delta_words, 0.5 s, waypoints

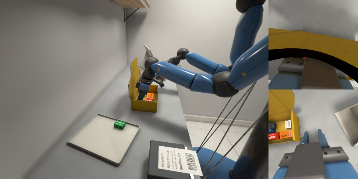R 170 325 887, -66 74 12, 18 0 98, 34. L 31 386 653, -26 96 5, 18 0 98, 52. Base. Camera 423, 0 44 90, 100 0 0

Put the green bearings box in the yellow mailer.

R right 0 L left 4 up 70 near 35 cw 2 tipright 1 B500500500
